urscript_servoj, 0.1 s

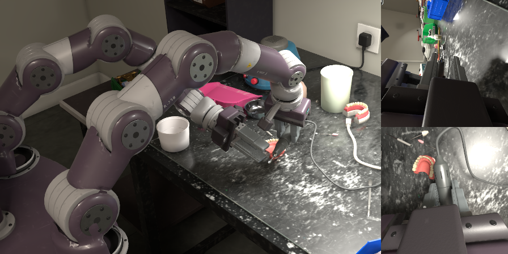R joints 2 39 14 68 17 45 -33, 618 -164 100, 26 20 -94, 36 -93 -10, 26. L joints -18 47 19 82 -75 -60 -56, 523 -163 97, 16 -94 -30, -8 29 -95, 26. Torso joints 592. Camera -198 -897 835, 49 68 -54, 77 -63 -9
servoj([0.0400, 0.6882, 0.2419, 1.1891, 0.3043, 0.7830, -0.5818]) # right
rq_move(184) # right
servoj([-0.3214, 0.8216, 0.3257, 1.4336, -1.3148, -1.0557, -0.9695]) # left
rq_move(185) # left
set_torso([0.592])

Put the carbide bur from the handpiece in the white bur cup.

servoj([0.0402, 0.6868, 0.2416, 1.1897, 0.3043, 0.7840, -0.5817]) # right
rq_move(255) # right
servoj([-0.3286, 0.8239, 0.3255, 1.4307, -1.3094, -1.0511, -0.9684]) # left
rq_move(196) # left
